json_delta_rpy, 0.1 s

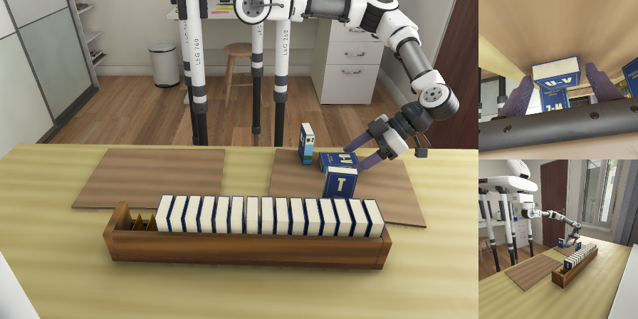R 645 141 770, -23 -67 -71, 95 -32 0, 76. Base. Camera 1212 -307 1259, -78 21 -59, 27 96 -2

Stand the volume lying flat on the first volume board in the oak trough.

{}
